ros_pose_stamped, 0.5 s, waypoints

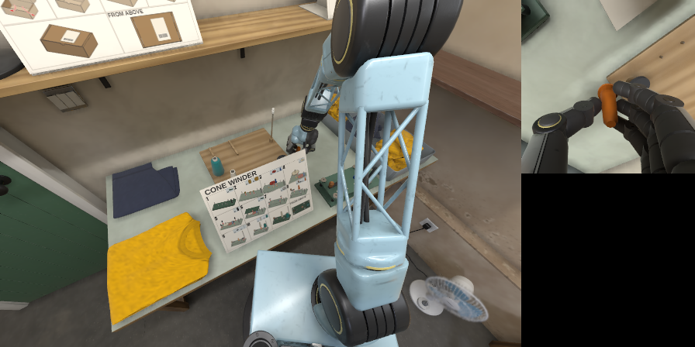R 685 80 888, 15 5 -99, 9 99 6, 19, tips 0 -21 176, 30 15 177, 0 22 179, -30 16 177. Base. Camera 13 210 1596, 59 5 -81, 9 -100 0
pose: {position: {x: 0.6852, y: 0.0798, z: 0.8880}, orientation: {x: 0.047, y: 0.996, z: 0.026, w: 0.072}}
gripper: {position: 0.0193}
thumb: {thumb_x: 0.0000, thumb_y: -0.0210, thumb_z: 0.1761}
index: {index_x: 0.0303, index_y: 0.0153, index_z: 0.1770}
middle: {middle_x: 0.0000, middle_y: 0.0216, middle_z: 0.1790}
ring: {ring_x: -0.0303, ring_y: 0.0158, ring_z: 0.1772}
base: {forward: 0.0000, left: 0.0000, turn_left: 0.000}

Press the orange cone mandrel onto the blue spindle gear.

pose: {position: {x: 0.6417, y: -0.0352, z: 0.9068}, orientation: {x: 0.048, y: 0.996, z: 0.024, w: 0.068}}
gripper: {position: 0.0045}
thumb: {thumb_x: 0.0000, thumb_y: -0.0202, thumb_z: 0.1753}
index: {index_x: 0.0303, index_y: 0.0170, index_z: 0.1779}
middle: {middle_x: 0.0000, middle_y: 0.0164, middle_z: 0.1770}
ring: {ring_x: -0.0303, ring_y: 0.0175, ring_z: 0.1781}
base: {forward: -0.0001, left: 0.0000, turn_left: 0.000}
